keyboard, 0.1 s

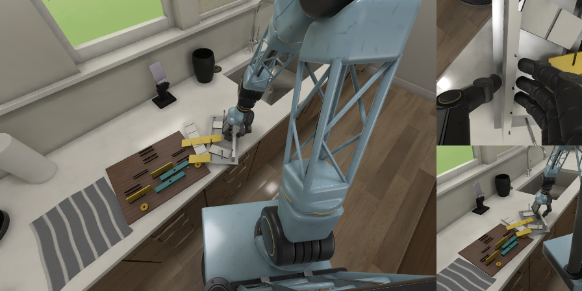R 79 703 540, -14 99 1, -99 -14 6, 21, tips 0 -24 175, 30 21 178, 0 21 178, -30 21 178. Camera 1678, 0 83 56, 100 0 0

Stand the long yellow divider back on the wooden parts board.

> z4 thumb 0 1 1
